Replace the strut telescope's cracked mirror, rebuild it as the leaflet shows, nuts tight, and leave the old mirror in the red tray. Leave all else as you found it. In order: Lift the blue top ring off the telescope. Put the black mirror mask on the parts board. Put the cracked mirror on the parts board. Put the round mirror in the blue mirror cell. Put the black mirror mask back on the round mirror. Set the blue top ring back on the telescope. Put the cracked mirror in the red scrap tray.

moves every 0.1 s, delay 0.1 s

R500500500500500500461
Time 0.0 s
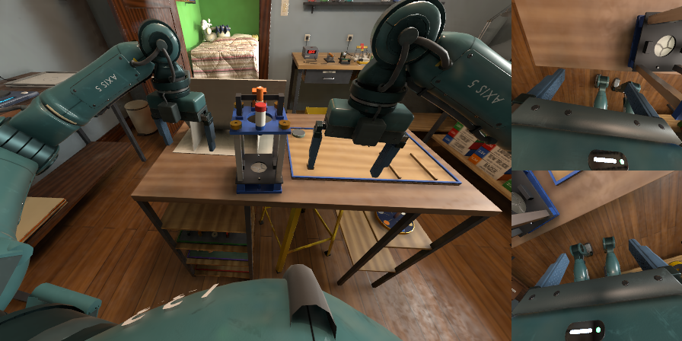C543 R548562314500600499598500479109e608539283 L462568343500600499598500479110e404544307 E512543

R507499492503503499500e510495492
R518498481509507497460e525483478
R526497472513509496460e535477466
R528497470513510496460e534475461
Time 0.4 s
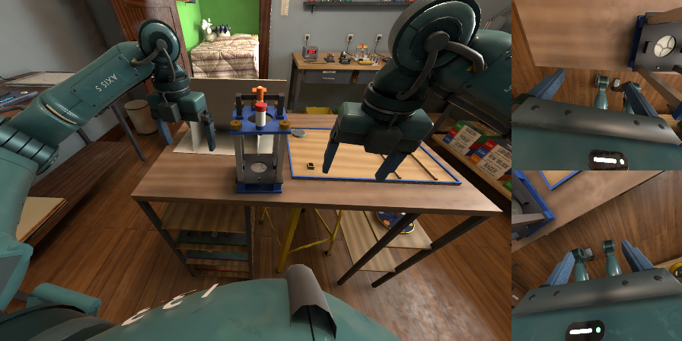C543 R556561306505599513595499469073e617533275 L462568343500600499598500479110e404544307 E512543

R528497471512510496460e530476459
R528496471512510496468e527476456
R520498478509507497500e518484467
R509499490
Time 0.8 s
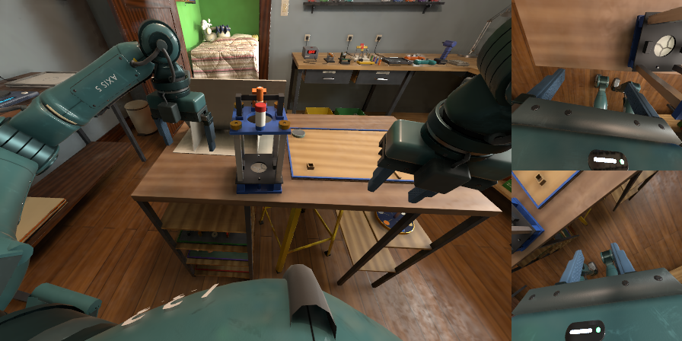C543 R565561296512596527591500458042e628525258 L462568343500600499598500479110e404544307 E512543

R501500499500501499500
hold
R500500500500500500500
hold
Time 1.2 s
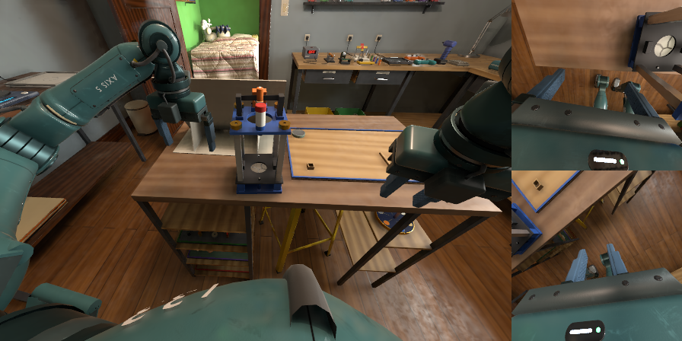C543 R566561296513595527590500457037e628524258 L462568343500600499598500479110e404544307 E512543

hold
E490498
E465494
E434488
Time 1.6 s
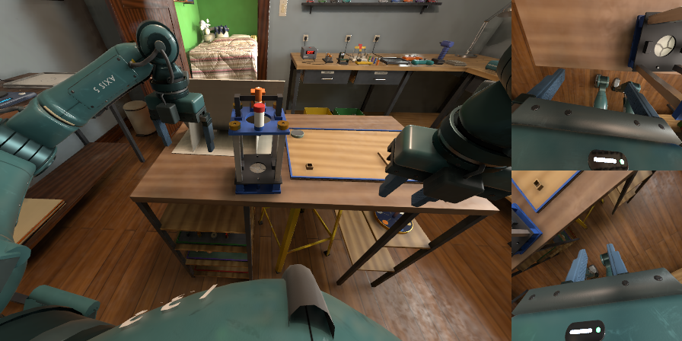C542 R563561298512595527592500461037e627525262 L457568341500600499599500483110e401545303 E510542

E412484
E410483
E432487
hold
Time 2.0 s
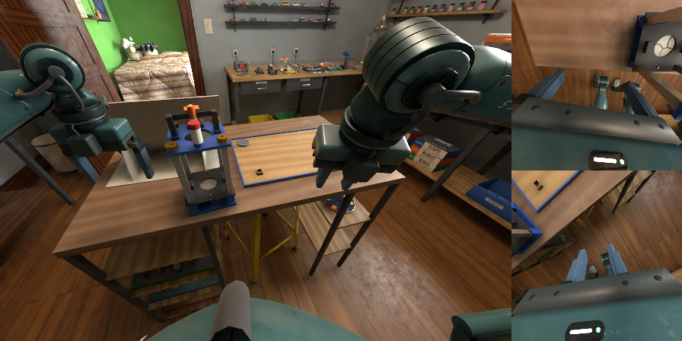C538 R533562314501595530600500498037e605526304 L419570315500600499598500520110e380546259 E489538

hold
hold
hold
hold
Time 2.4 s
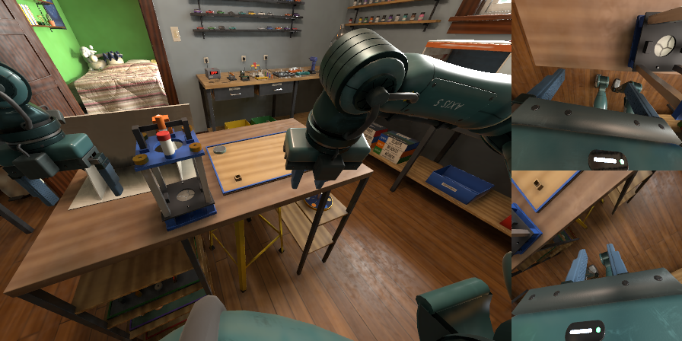C538 R530562315500595530600500501037e603526307 L416570312500600499597500524110e379546255 E487538

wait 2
B500499502
B502495509
B504490518
B506484527
B507480535
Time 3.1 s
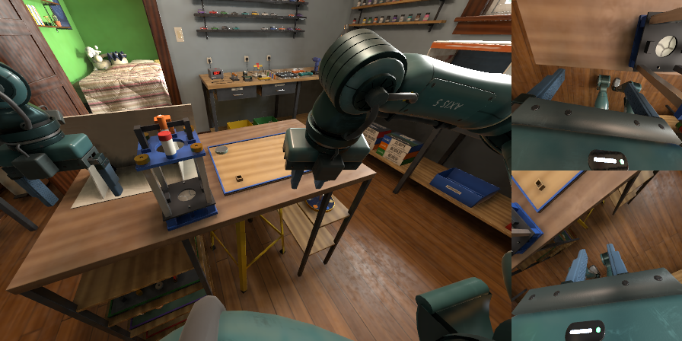C538 R530562315500595530600500501037e603526309 L416570312501600499597500524110e380546254 E487538

B509476542
B511472548
B513468554
B514466558
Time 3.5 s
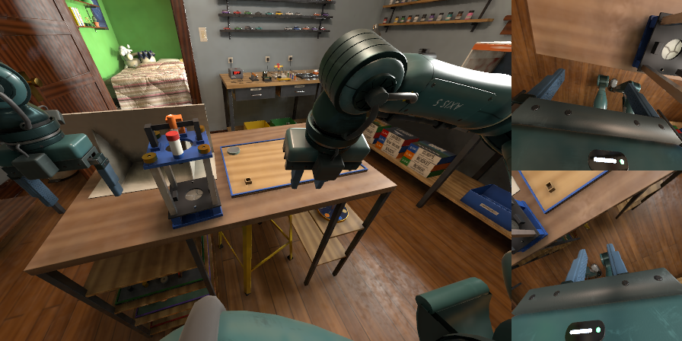C538 R530562315500595530600500501037e603526307 L416570312500600499597500524110e379546255 E487538

B514465562
B515464565
B515464565
B515464564
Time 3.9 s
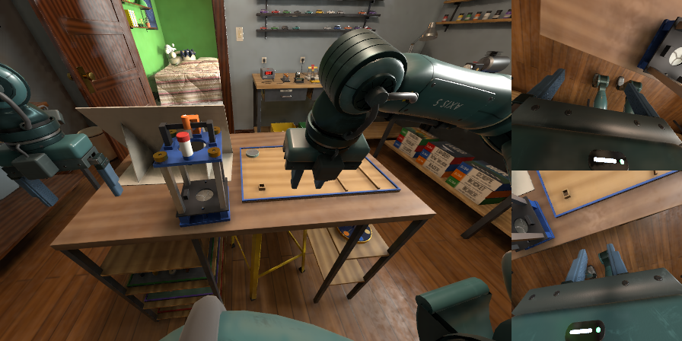C538 R530562315500595530600500501037e603526307 L416570312500600499597500524110e379546255 E487538

B514464563
B514465561
B513468556
B512472550
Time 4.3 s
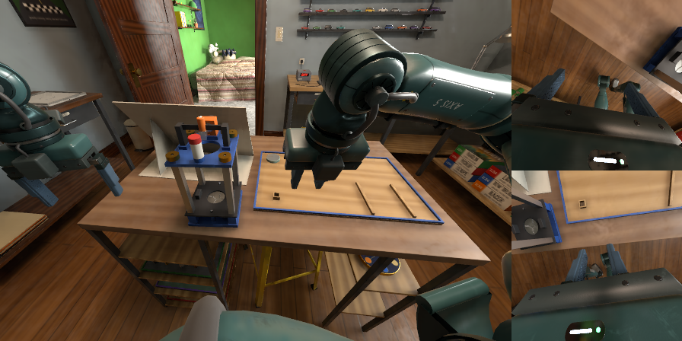C538 R530563315500595530600500501037e602526310 L416570312500600499597500524110e380546253 E487538

B510475544
B508479537
B506483530
B504488522
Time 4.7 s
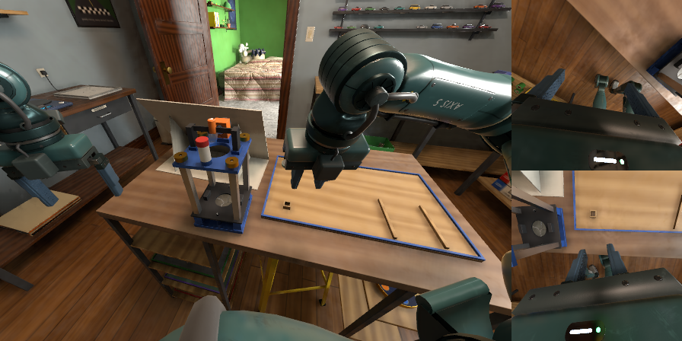C538 R530563315500595530600500501037e602526309 L416570312500600499597500524110e380546254 E487538

B502493512
hold
hold
hold
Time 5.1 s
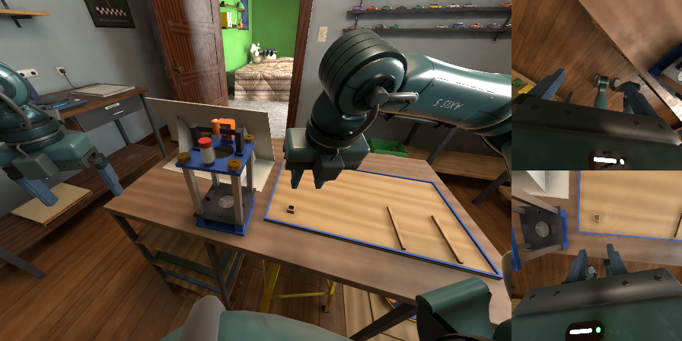C538 R530563315500595530600500501037e602526307 L416570312500600499597500524110e379546255 E487538

hold
R502500500 L507498504500502493491e500497500
R504500500 L514497507500503485482e498495497
L518496509500504482500e498494497
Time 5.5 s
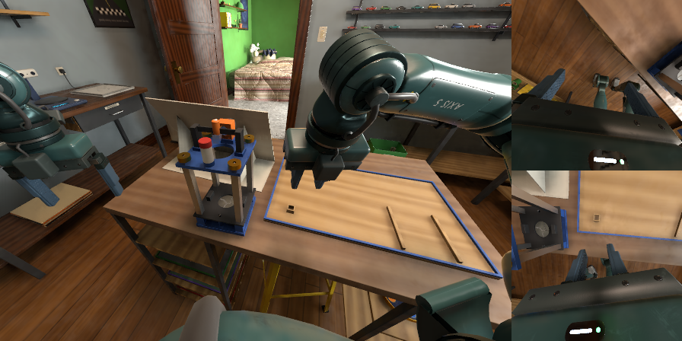C538 R530563315500595530600500501037e603527307 L418570313507600499597493522100e379546255 E487538

L518496509500504482487e499496499
L518495509500504482500
L517495509500504482490
L517494509501504482500
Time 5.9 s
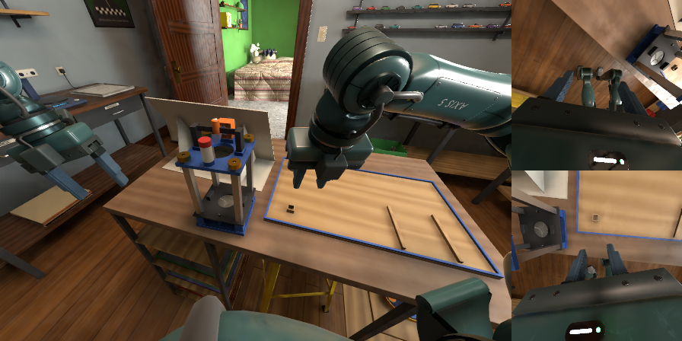C538 R531562315500595530600500501037e604526307 L425567317533594498593468517078e379545255 E487538

L517495508501504482491
L517495508500504482500
L517494509500504482491
L516494509500504482500
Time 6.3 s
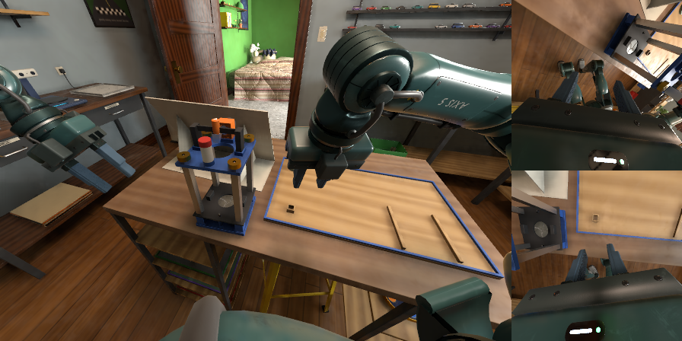C538 R531562315500595530600500501037e604527307 L432565320556582496582444511060e381549257 E487538

L516493508500504482490
L516494508500504482500
L516493508500504483495
L516493508500504483500
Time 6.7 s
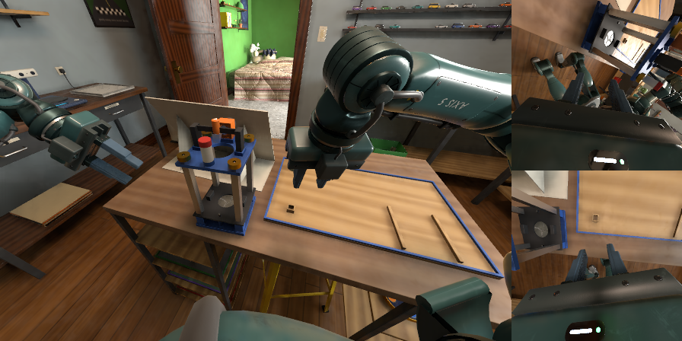C538 R531562315500595530600500501037e604527307 L439562324576565493565425507042e384554261 E487538

L515493508500504482500
L515493508500504482500
L515493508501504482500
L515492508501504482500
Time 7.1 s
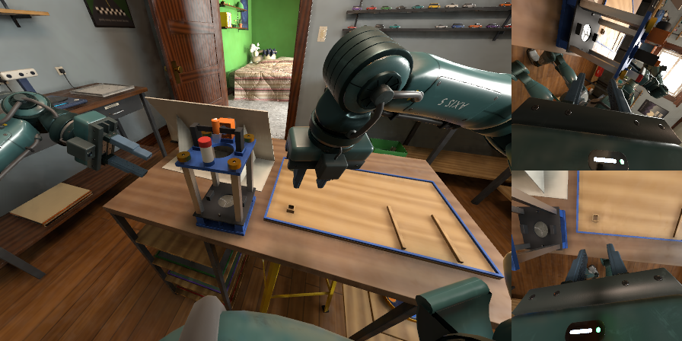C538 R531562315500595530600500501037e604527307 L446559328591540487541409502042e388560265 E487538

L514492508500504482500e512511510
L514492508500504482500
L513493507500504482500
L513492507500504483500
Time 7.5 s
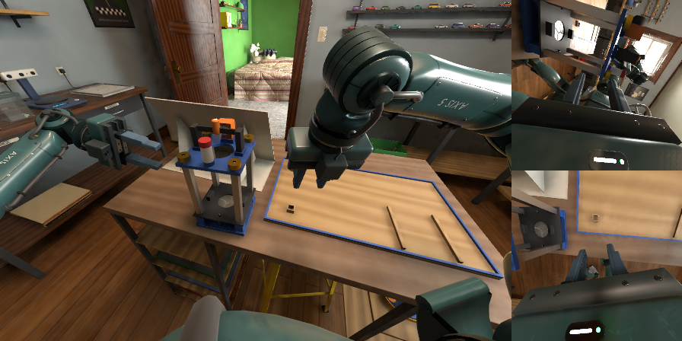C538 R531562315500595530600500501037e604527307 L451556331597519483519402500042e394566269 E487538

L512493507500504484500
L508495505500502489500
hold
R500500500
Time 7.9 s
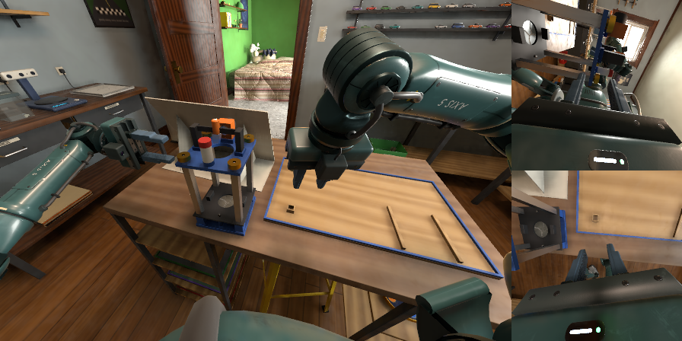C538 R531562315500595530600500501037e604527307 L455554333598500479500400500042e399569272 E487538

hold
L502501500
L514504500
L526507499
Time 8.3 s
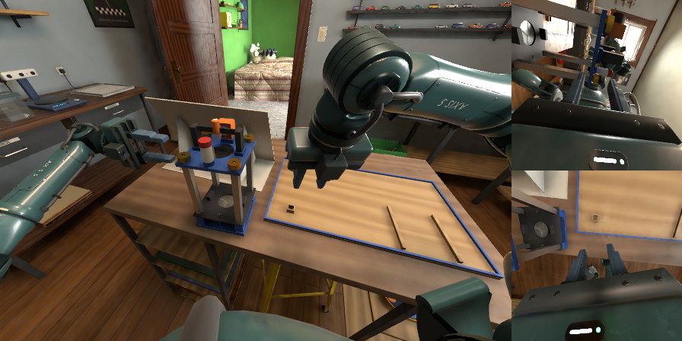C538 R531562315500595530600500501037e604527307 L458554334598500479500400500042e399570272 E487538

L531507497
L531504495
L530501493
L528500493
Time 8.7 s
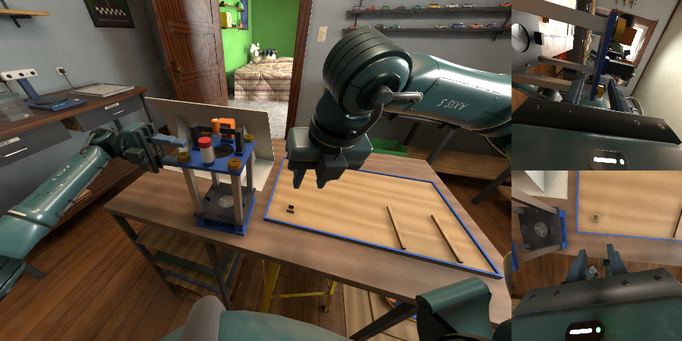C538 R531562315500595530600500501037e604527307 L471556332598500479500400500042e402574273 E487538

L518500496
hold
hold
L499500500500500500460
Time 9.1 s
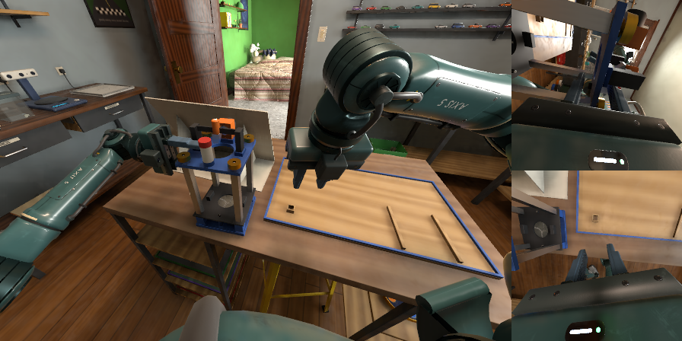C538 R531562315500595530600500501037e604527307 L475556331598500479500400500042e403575273 E487538

L500500500500500500460
L500500500500500500460
hold
hold
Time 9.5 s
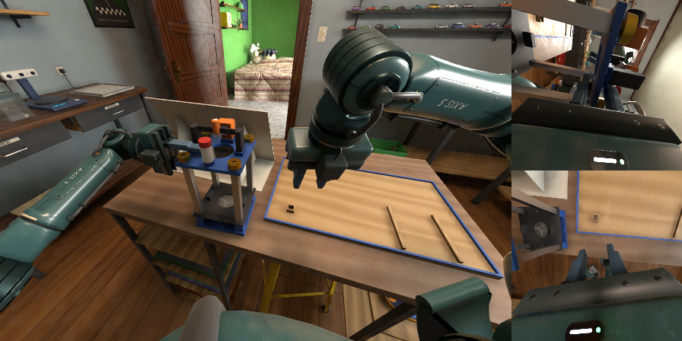C538 R531562315500595530600500501037e604527307 L475556331598500479500400500018e403575273 E487538

hold
hold
hold
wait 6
L500493500e497493501
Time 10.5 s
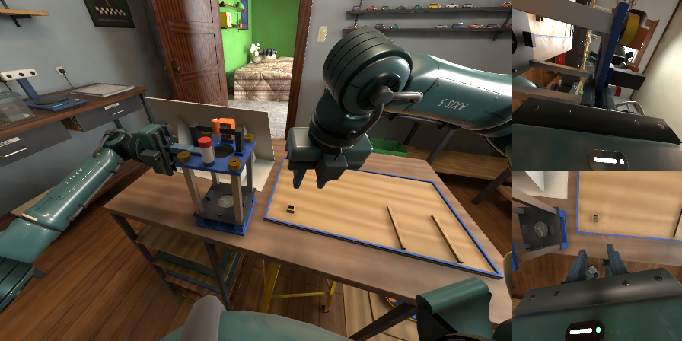C538 R531562315500595530600500501037e604527307 L475556331598500479500400500008e403575273 E487538

L500486500
L499476499
L499472499
L499467499
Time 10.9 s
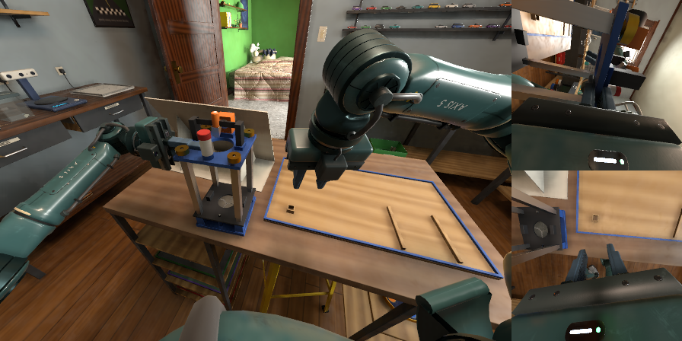C538 R531563315500595530600500501037e604527306 L475549331598501479501400501008e402571274 E487538

L499469499
L500480500501500499500
L501492500
hold
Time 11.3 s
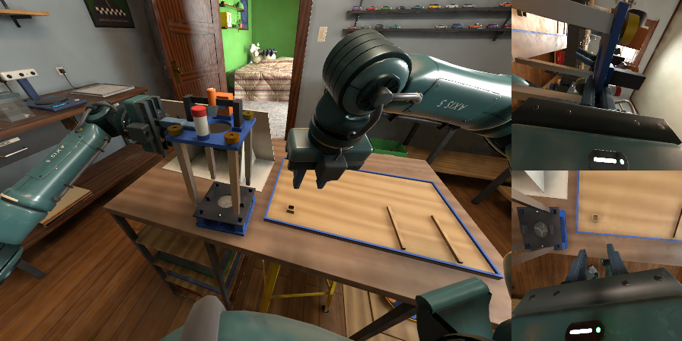C538 R531563315500595530600500501037e604527306 L475541331598502479502400500008e402567276 E487538

hold
hold
L500499500501500497500
L490494502501497497500
L472487505500492498500
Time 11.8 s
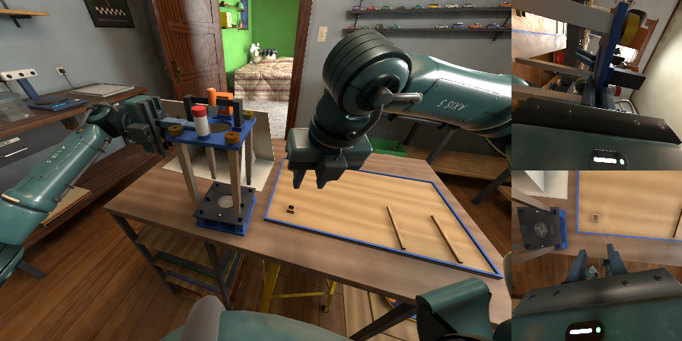C538 R531563315500596530600500501037e604527306 L472540331598500482501400500008e401567275 E487538

R490503503499501500500 L457481508501488498500
R471510510498503500500 L453481508501486498500
R457515516497505500500 L453486509501486498500e477491480
R452517518497505501500 L451491510501486498500
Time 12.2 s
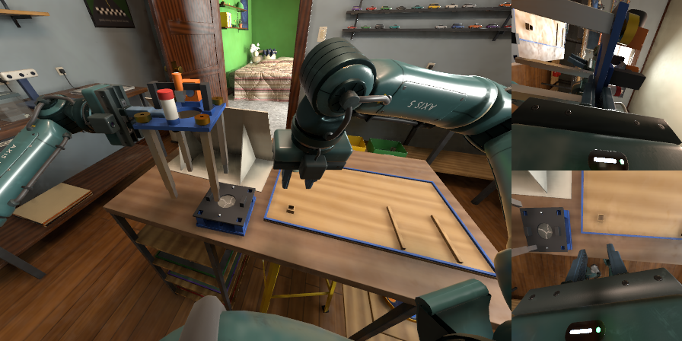C538 R518567319501597526600500496037e593527313 L452534335600500502500400500008e391564267 E487538

R453516517497505501500 L451498510501486498500
R453516518497505501500 L452506509501486498500
R452516518497505501500 L454513509501487498500
R451516518497505501500 L454517509501487498500
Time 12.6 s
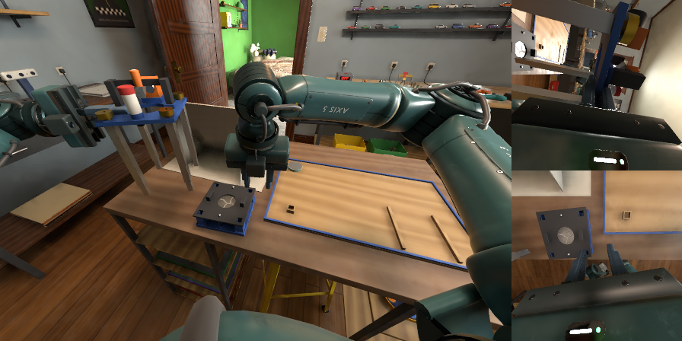C538 R498574327503598521599500489037e574529320 L432538339598499522499400499008e385564258 E487538

R452516517497505501500 L456521508501487499500
R453516517498505501500 L457523508501488499500
R453516518498505501500 L467518506501491499500
R452516518497504501500 L484508503501495499500
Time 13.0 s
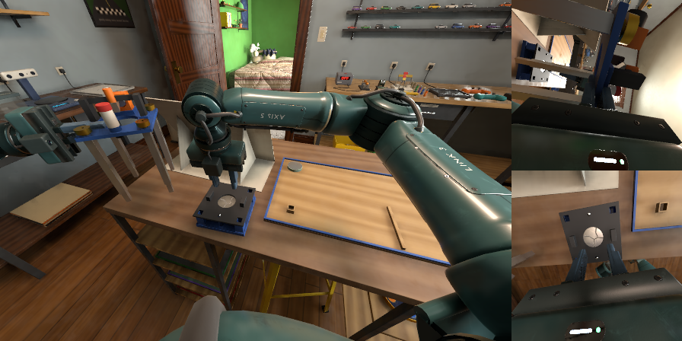C538 R481580333504599517598500482037e554533322 L417547342593499536499400499008e382567251 E487538

R462513514498503501500 L498499500501499499500
R482506507500502501500
hold
L501498500
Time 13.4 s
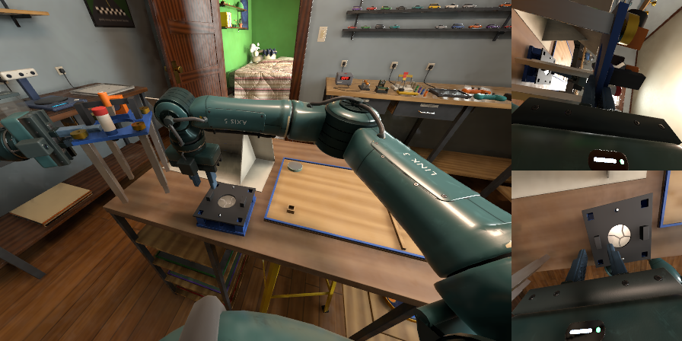C538 R471584337503599515598500479037e543535320 L416547342593499537499400500008e382567251 E487538

R500499499 L500498500502500499500
hold
hold
hold
R502517502500501500500
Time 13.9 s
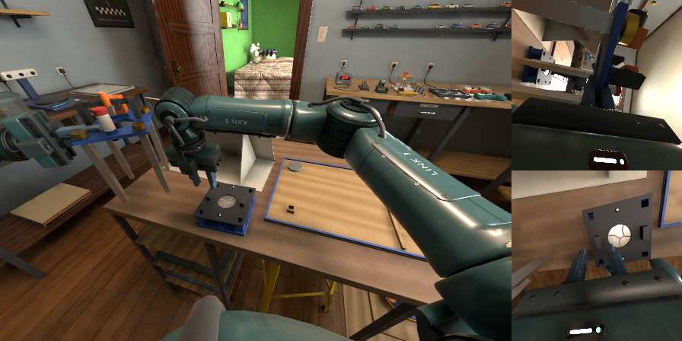C538 R471584337503599515598500479037e544535321 L416547342593499537499400499008e382567251 E487538

R503532504
R503533504500501500500
R502522503
R501511501
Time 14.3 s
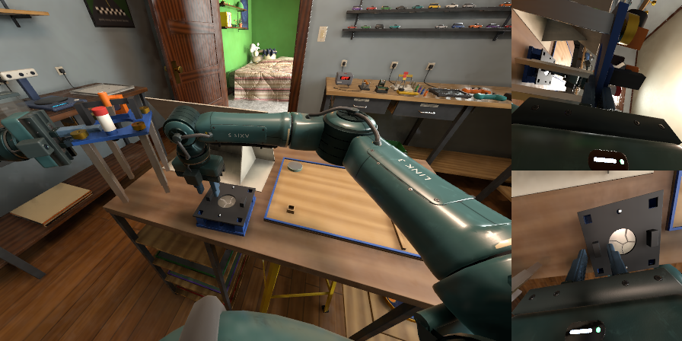C538 R472596338503599515597500478037e545541321 L416547342593499537499400499008e382567251 E487538

hold
R500500500
R500499500500500500463
hold
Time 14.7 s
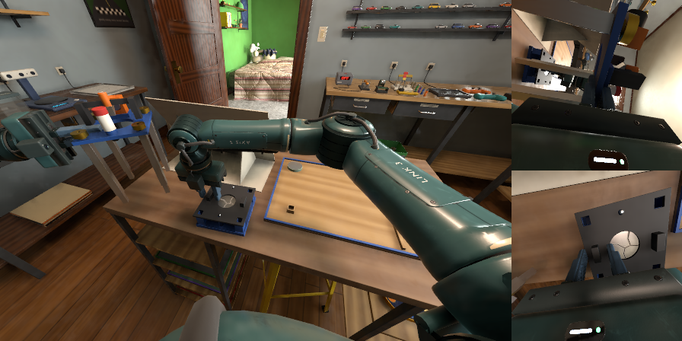C538 R472597338503599515597500477035e545541321 L416547342593499537499400499008e382567251 E487538

hold
hold
hold
hold
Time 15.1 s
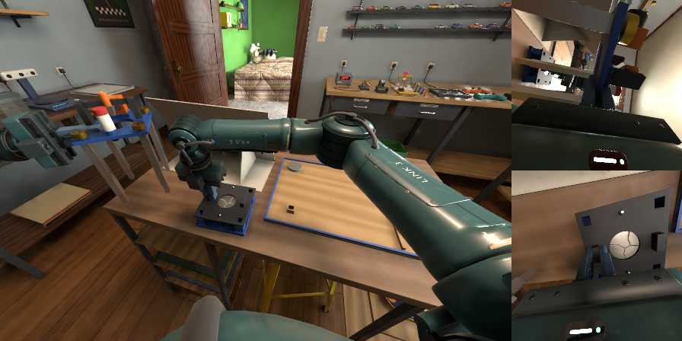C538 R472597338504599515597500478011e545541321 L416547342593499537499400499008e382567251 E487538

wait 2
R500493500
R500486500
R500482499
R500484499
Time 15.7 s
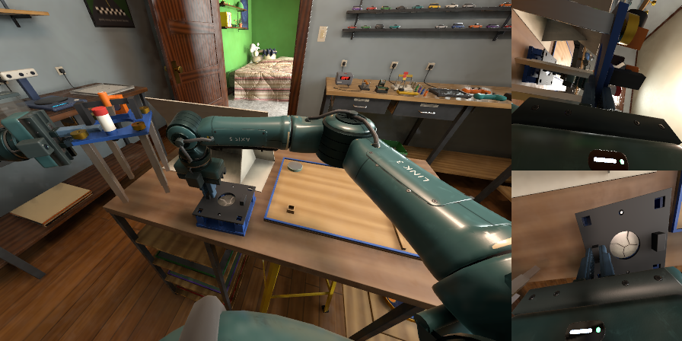C538 R472592338503599515597500477011e545539321 L416547342593499537499400499008e382567251 E487538

R500490500
R500496500
R501499499
hold
R504498499
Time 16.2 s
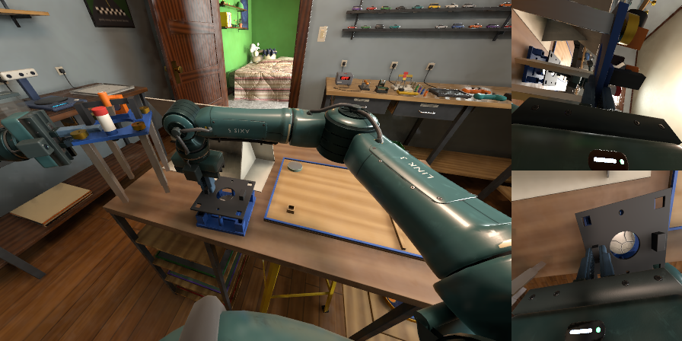C538 R472590338503599515597500478011e545538321 L416547342593499537499400499008e382567251 E487538

R521493495
R541488491
R553489489
R555494489
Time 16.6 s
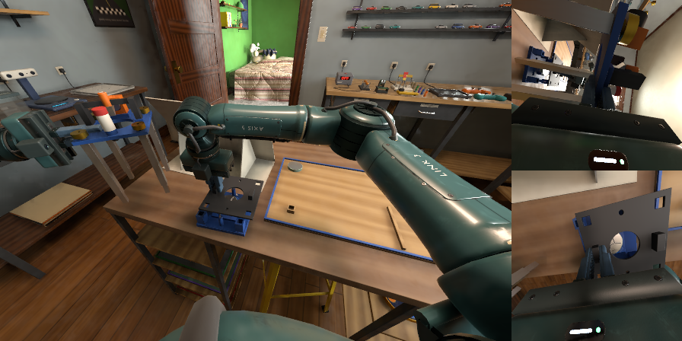C538 R486586335503599515597501478011e559536322 L416547342593499537499400499008e382567251 E487538

R556500491
R556503494
R556507499
R555509504
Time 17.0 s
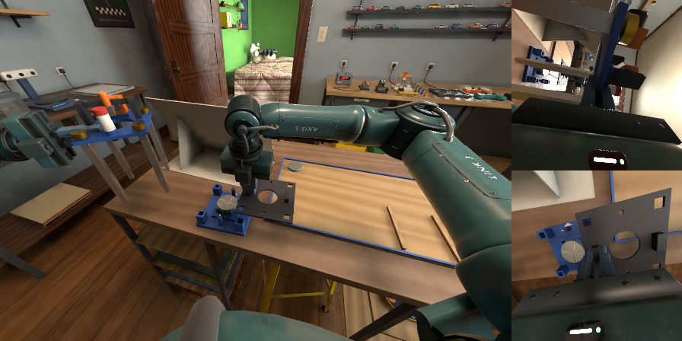C538 R506587333503599515597501478011e583538319 L416547342593499537499400499008e382567251 E487538

R554511509500499499500e549505480
R553512513e547505477
R551514517500500500500e541505476
R549516519
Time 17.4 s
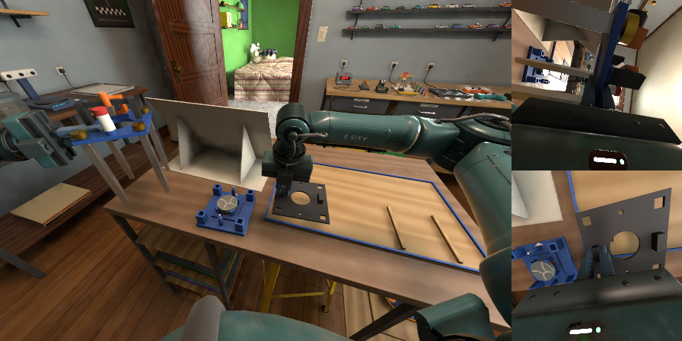C538 R529592337503599515598500479011e602540310 L416547342593499537499400499008e382567251 E487538

R543516520
R535516517
R524519512
R515519508501500500500
